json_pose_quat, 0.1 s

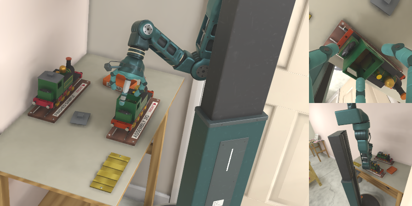R 108 312 163, 15 9 -98, 88 -47 9, 82, tips 0 -50 152, 42 24 153, -42 24 153. Base. Camera -1212 839 1013, 76 -38 -52, -37 -92 12
{"arm": {"position": [0.108, 0.312, 0.163], "rotation": [0.001, -0.852, -0.516, -0.087], "gripper": 0.082, "thumb": [0.000, -0.050, 0.152], "index": [0.042, 0.024, 0.153], "middle": [-0.042, 0.024, 0.153]}, "base": [0.000, 0.000, 0.000]}

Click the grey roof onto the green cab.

{"arm": {"position": [0.118, 0.329, 0.177], "rotation": [-0.002, -0.755, -0.626, -0.197], "gripper": 0.069, "thumb": [0.000, -0.042, 0.152], "index": [0.038, 0.021, 0.153], "middle": [-0.038, 0.021, 0.153]}}
